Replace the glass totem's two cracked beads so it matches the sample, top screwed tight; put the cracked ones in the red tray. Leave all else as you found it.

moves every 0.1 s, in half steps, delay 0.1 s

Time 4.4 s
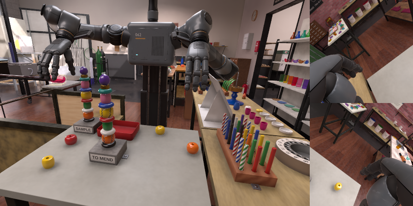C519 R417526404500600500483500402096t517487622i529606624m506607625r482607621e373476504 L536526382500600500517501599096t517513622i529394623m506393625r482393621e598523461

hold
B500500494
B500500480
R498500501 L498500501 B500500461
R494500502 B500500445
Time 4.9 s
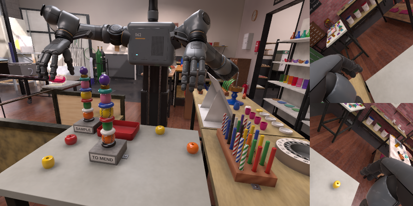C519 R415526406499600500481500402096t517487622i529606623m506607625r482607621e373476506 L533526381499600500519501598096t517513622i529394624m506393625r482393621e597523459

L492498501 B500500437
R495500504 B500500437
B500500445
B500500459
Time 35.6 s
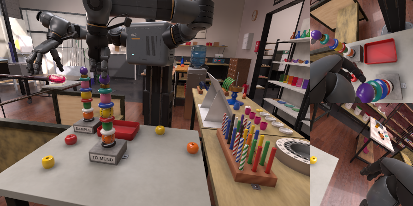C519 R386526432499600500457500410096t517487622i529606623m506607625r482607621e371476540 L461525388505591460529460413028t516484624i526423625m506456575r487459566e545471414

L509500501500612500500e489500500
L508498499500612500500e489498500
L509500497500608500500
L507500497499590498500
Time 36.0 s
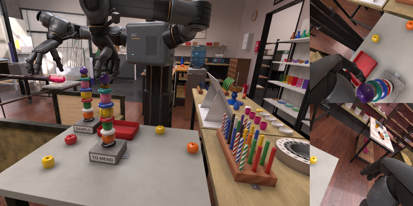C519 R386526432499600500457500410096t517487622i529606623m506607625r482607621e371476540 L462525389477591466464460416028t516484624i526423625m506456575r487459566e543471414

L506500498499568498500
L502500499500538500500
hold
hold
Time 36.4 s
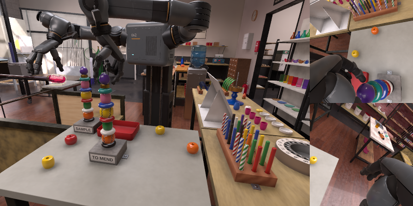C519 R386526432500600500457500410096t517487622i529606623m506607625r482607621e371476540 L463525389462591486422460453028t516484624i526423625m506456575r487459566e543472414

Lt501497500i500503500
Lt500495500i499505500
Lt500495500
Lt500495500i500505500
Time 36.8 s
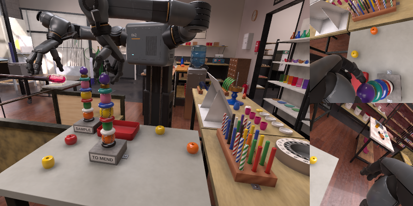C519 R386526432499600500457500410096t517487622i529606623m506607625r482607621e371476540 L463525389462591486421460453023t517481624i526427625m506456575r487459566e543472414

Lt500496500i499505500
Lt500501500
Lt501496499
Lt501488497i499510497m500500498r500500498
Lt502480496i499517495m500500497r500500497
Lt502480495i499518494
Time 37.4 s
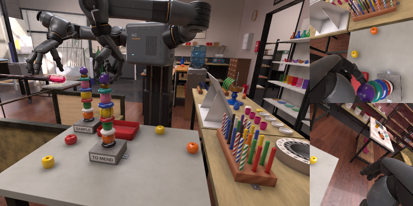C519 R386526432499600500457500410096t517487622i529606623m506607625r482607621e371476540 L463525389462591486422460453018t517478623i526431625m506456574r487459566e543472414

L500498500500496500500t502480495i498519494m500500497r500500497
L498498501500474500500m500500497r500500497
L497498503500446500500m500500497e503494501
L493500505498418501500m500500497r500500497
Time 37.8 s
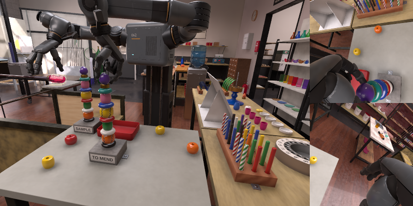C519 R386526432499600500457500410096t517487622i529606623m506607625r482607621e371476540 L463525389464592481429460442017t514477623i526431625m506456570r487459562e543472414

L491498505498396501500
L489498504500386500500t506481495m500500497r500499497e504496500
L489500500500386500500e511490502
L490498497498384501500m500500497r500499498e511492500
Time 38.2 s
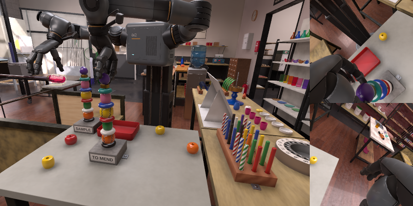C519 R386526432499600500457500410096t517487622i529606623m506607625r482607621e371476540 L462525389488591461489460409017t515477623i526431625m506456566r487459559e543472414

L492498495498384501500e518494502
L493498494499384503500e518488502
L495500491499384503500m500499499r500499499
L497498491500384500500
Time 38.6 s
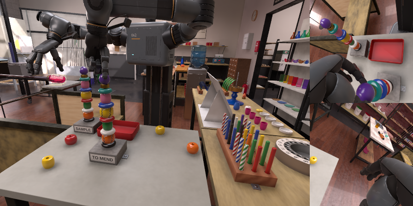C519 R386526432500600500457500410096t517487622i529606623m506607625r482607621e371476540 L461525388522591465562460433017t516477623i526431625m506456564r487458557e546469414

L498498490500384500500
L500500489498384501500e514482503
L503498490498386501500e512478504
L505498490500386500500e508484504
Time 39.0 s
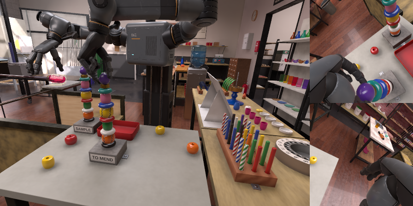C519 R386526432499600500457500410096t517487622i529606623m506607625r482607621e371476540 L461525387540591494592460504017t516477623i526431625m506455564r486457556e549467415

L505500492499384498500e501484504
L508498493499384498500
L509498495500384500500
L509498497500384500500
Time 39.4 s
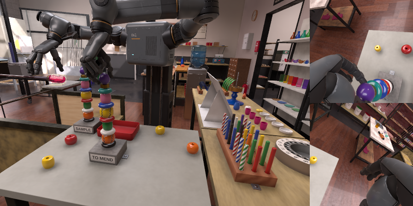C519 R386526432500600500457500410096t517487622i529606623m506607625r482607621e371476540 L462525386531591527557460571017t516477623i526431625m506455564r486457556e550464415

L510498498499384498500e485486501
L511498500499384498500e484484502
L510498503499384498500e483490500
L508498505500384500500e483492500
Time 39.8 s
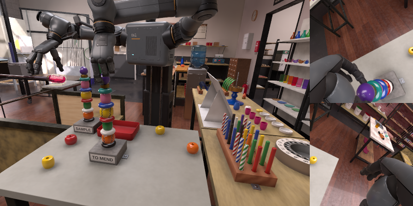C519 R386526432500600500457500410096t517487622i529606623m506607625r482607621e371476540 L463525387499591541482460590017t516477623i526431625m506455564r486457556e548461416

L507498506500388500500
L507498506500406500500
L504498505502428499500
L501498504502460499500
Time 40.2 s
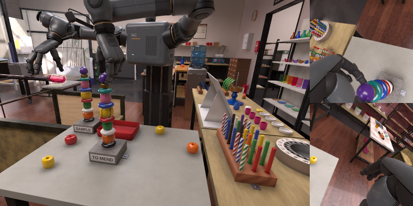C519 R386526432500600500457500410096t517487622i529606623m506607625r482607621e371476540 L464525388472591529426460554017t515477623i526431625m506455564r486457556e545460416

hold
hold
Lt506481496i498519494
Lt505485497i499515496
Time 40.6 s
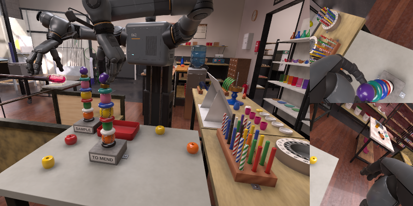C519 R386526432500600500457500410096t517487622i529606623m506607625r482607621e371476540 L464525388469591526420460545017t515477623i526431625m506455564r486457556e544461416

L502498499500504500500t501495499i499505499
L501498497500510500500t499500500i500499500
L499500498501520502500t499501500i500499500
L499500498501530502500t499501500i500498500
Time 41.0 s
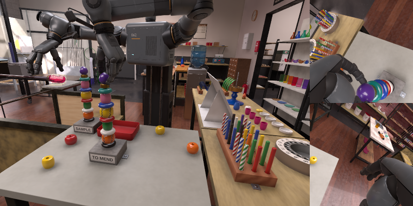C519 R386526432500600500457500410096t517487622i529606623m506607625r482607621e371476540 L464524388471592528422460549020t515479624i526430625m506455564r486457556e544461416

L499500498500544500500t500502500i500498500
L499500496500560500500t500505500i500495500m500500502r500501502e507496502
L496500495500582500500t501505500m500501505r500501505
L493500494500600500500m500502507r500503506
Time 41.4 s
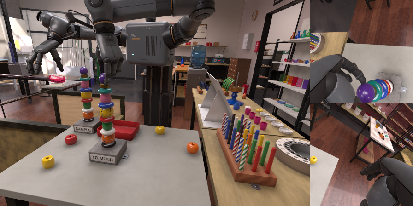C519 R386526432500600500457500410096t517487622i529606623m506607625r482607621e371476540 L464524387483591537447460575025t515482624i526426625m506455565r487458557e546461416

L492500495500610500500t501501500m500501507r500502506
L492500496500612500500t501500500m500500506r500501505e513504500
L491500499500612500500r500500504
L492500501500610500500
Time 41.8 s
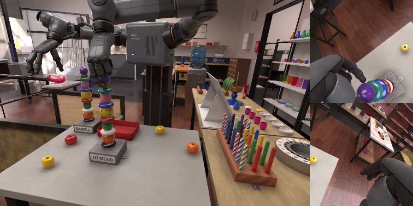C519 R386526432499600500457500410096t517487622i529606623m506607625r482607621e371476540 L463524386511591539508460591027t516484624i526424625m506457572r487460564e548462416

L491500505503610501500m500500501e508510499
L491500505503612501500m500500501e506508500
L494500507500612500500e502508499
L495500508500612500500
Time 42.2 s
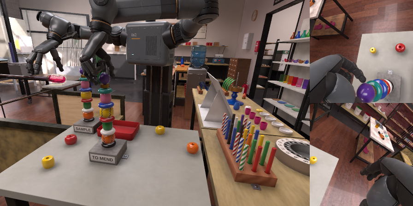C519 R386526432500600500457500410096t517487622i529606623m506607625r482607621e371475540 L462524386538591514579460547027t517484623i526424625m506456575r487460566e550464415

L497500510500612500500
L499500509500612500500
L502500510500612500500e490512497
L502498510500612500500e489510498
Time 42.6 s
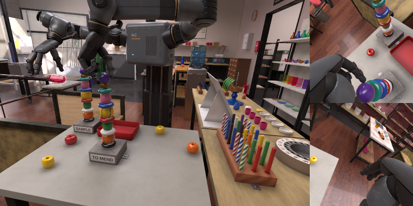C519 R386526432500600500457500410096t517487622i529606623m506607625r482607621e371476540 L461524387536591481588460473027t517484623i526424625m506456575r487460566e549468415

L503500509502612499500e484512497
L507500508502612499500e484510497
L507500506500612500500e487510499
L508500505500612500500e487510499
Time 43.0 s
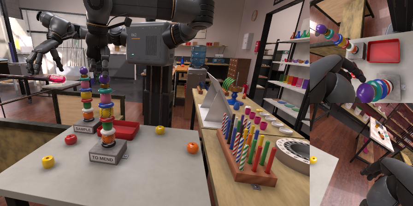C519 R386526432499600500457500410096t517487622i529606623m506607625r482607621e371475540 L461524388510591460539460417027t517484623i526424625m506456575r487460566e546470414

L510500503500612500500e487506499
L509500501502612499500e485500499
L510500498500612500500
L509500497500608500500
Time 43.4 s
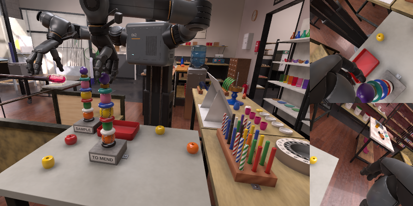C519 R386526432499600500457500410096t517487622i529606623m506607625r482607621e371476540 L462524389477591467464460416027t517484623i526424625m506456575r487460566e544471414

L507500497500590500500
L503498497500568500500
L502500499499538498500
L500500500
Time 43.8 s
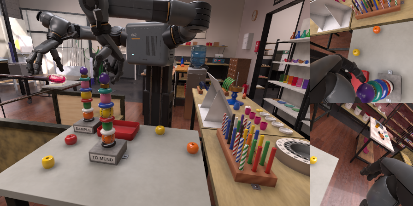C519 R386526432499600500457500410096t517487622i529606623m506607625r482607621e371476540 L463524389462591485422460451027t517484623i526424625m506456575r487460566e543472414

L500500500
hold
Lt500497500i500503500
Lt500495500i499505500
Lt500495500
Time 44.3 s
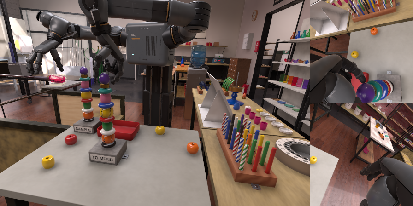C519 R386526432499600500457500410096t517487622i529606623m506607625r482607621e371476540 L463524389462592486421460453026t517483624i526425625m506456575r487460566e543472414

Lt500496500i499505500
Lt500496500i499505500
Lt500501500i500503500
Lt501494499i500507498m500500499r500500499
Lt501486497i499514496m500500497r500500497
L500500500500496500500t502480495i499519494
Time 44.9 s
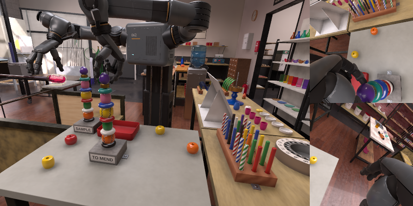C519 R386526432499600500457500410096t517487622i529606623m506607625r482607621e371476540 L463524389462592486421460453020t517480624i526430625m506456575r487460566e543472414

L498498501500474500500m500500497r500500497e498490501
L495498504500446500500t503480495i499519494m500500497r500500497
L493498505498418501500m500500497r500500497
L491500505499396503500m500500497r500500497
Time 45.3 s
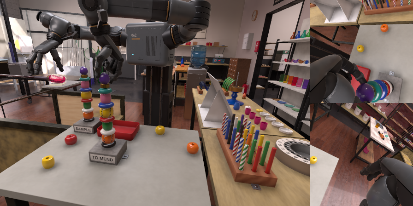C519 R386526432500600500457500410096t517487622i529606623m506607625r482607621e371476540 L463525389468592476437460433017t515477623i526431625m506456570r487460562e543471414

L488498502499386503500m500500497r500500497e509494501
L489498500500384500500e509490501
L489498498500384500500m500500497r500499498e513494501
L490500495498384501500e515494501
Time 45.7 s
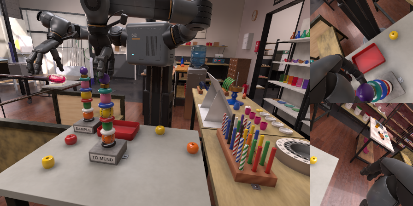C519 R386526432499600500457500410096t517487622i529606623m506607625r482607621e371476540 L462524388497591460508460409017t515477623i526431625m506456567r487460559e544471414

L493498492498384501500e518490502
L494498489498386501500m500499498r500499499e516486503
L496500489498386501500e516486503
L498498488498384501500e517482504
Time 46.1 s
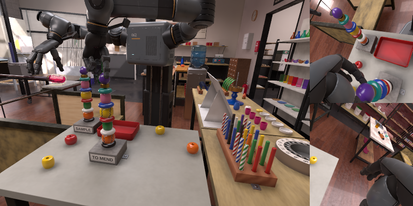C519 R386526432499600500457500410096t517487622i529606623m506607625r482607621e371476540 L461524388529591471575460447018t515477623i526431625m506456564r487458557e547469414

L501498487498384501500
L504498488500384500500
L505498490500384500500
L507498491499384498500e503484503
